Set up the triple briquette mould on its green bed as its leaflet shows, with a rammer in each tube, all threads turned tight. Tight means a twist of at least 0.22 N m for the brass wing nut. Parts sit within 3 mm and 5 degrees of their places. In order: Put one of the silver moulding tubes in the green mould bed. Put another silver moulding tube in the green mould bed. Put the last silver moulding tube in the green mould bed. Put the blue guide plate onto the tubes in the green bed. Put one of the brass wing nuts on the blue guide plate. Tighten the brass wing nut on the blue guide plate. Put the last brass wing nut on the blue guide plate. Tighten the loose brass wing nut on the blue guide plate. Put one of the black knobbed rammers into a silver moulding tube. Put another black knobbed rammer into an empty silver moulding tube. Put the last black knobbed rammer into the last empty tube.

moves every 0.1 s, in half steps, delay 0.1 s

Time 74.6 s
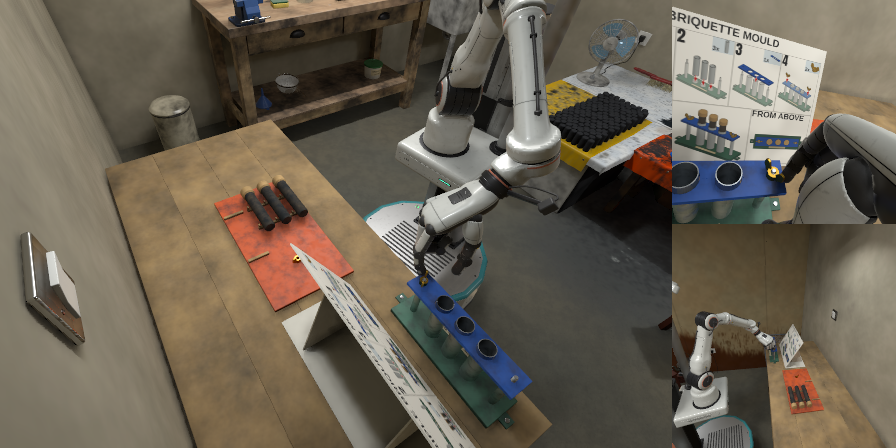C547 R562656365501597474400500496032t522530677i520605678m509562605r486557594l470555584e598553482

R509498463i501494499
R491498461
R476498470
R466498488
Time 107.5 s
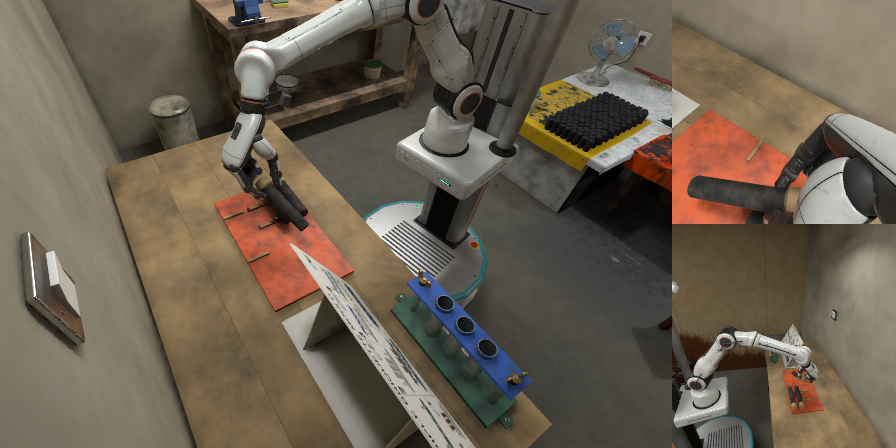C547 R463656424535593497425526439012t521542676i524587678m510563589r486560580l469559573e551565494

R575454421518478525500
R578456420518480525500
R579458423516480524500
R580458419515478526500
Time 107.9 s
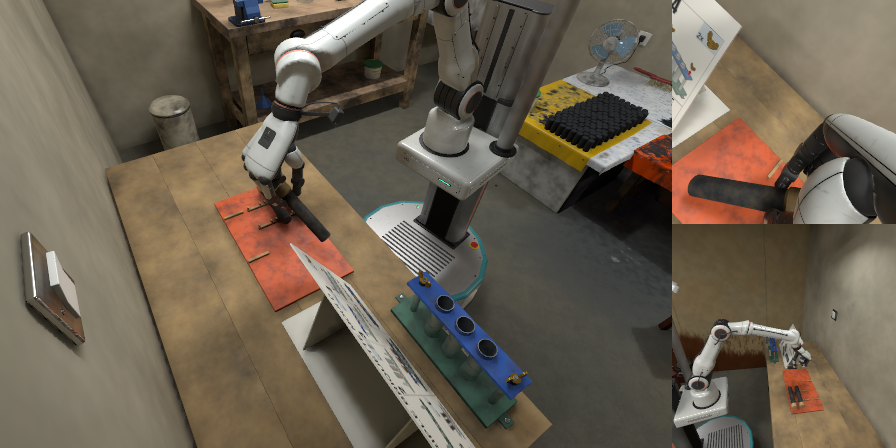C547 R478647408515598515431521431012t522542676i524587678m510564589r485561579l469560572e565558489

R579460423512480527500
R579462423510480528500
R580460425508480527500
R581460424508480527500t506532489r500501500
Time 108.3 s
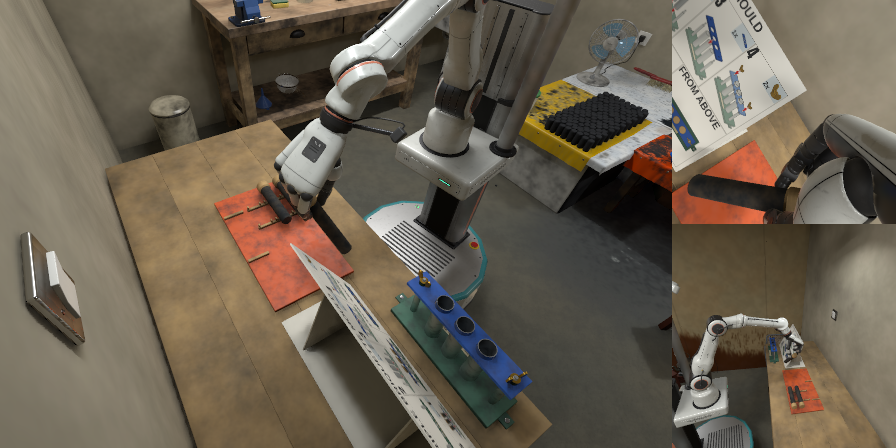C547 R494638391491597524438514423012t522542676i524587678m510564589r485561579l469560572e576555486

R579460427506480527500
R582460431505480524500
R583460433503480523500
R581462437503480523500
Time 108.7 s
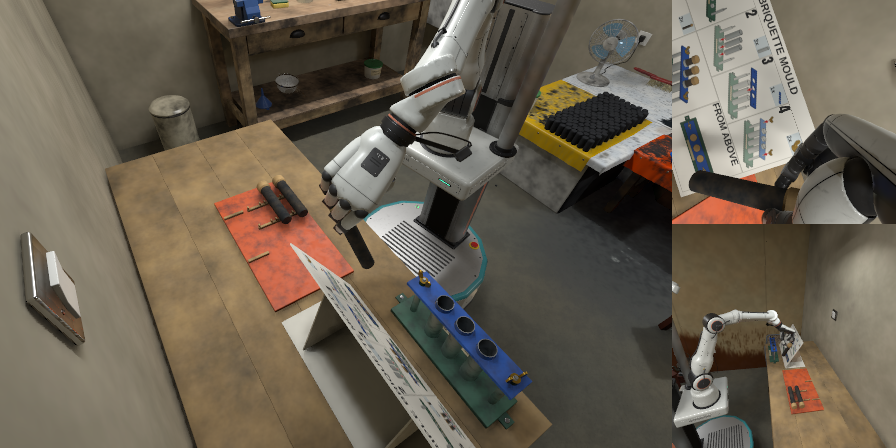C547 R511629374468591526448506415012t524542676i524587678m510564589r485561579l469560572e585554483

R585464439504480521500
R588464442503480519500
R589464445504482517500
R594466449504482517500
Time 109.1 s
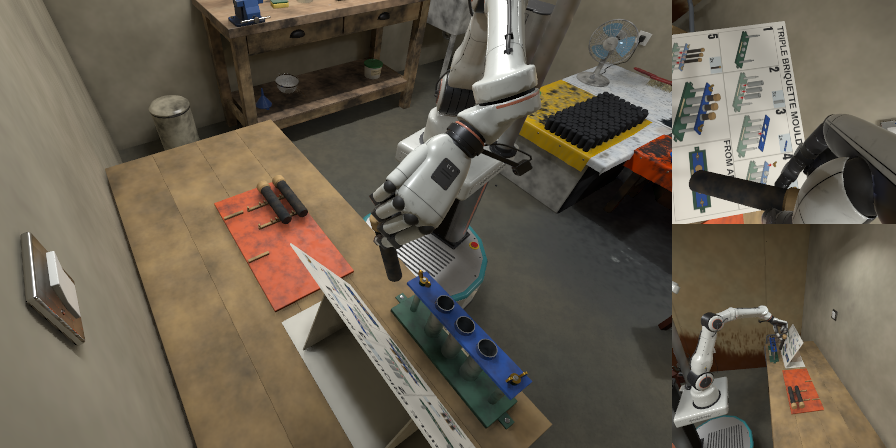C547 R529621360450584522461501408012t524542676i524587678m510564589r485561579l469560572e591555479

R597470452504482517500
R594476458503484514500
R594488460503484512500
R583506468504486511500
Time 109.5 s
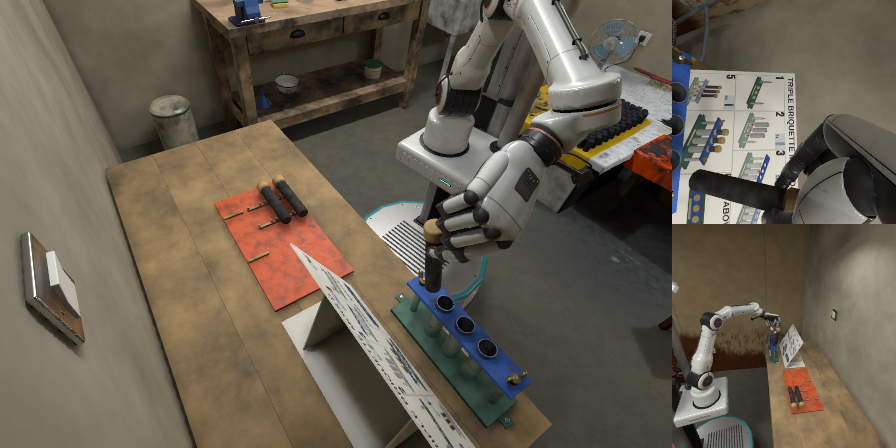C547 R549615349437576517473499404012t524542676i524587678m510564589r485561579l469560572e597557475

R551530483501492507500
R517542496499496502500
R498532504
R497508503
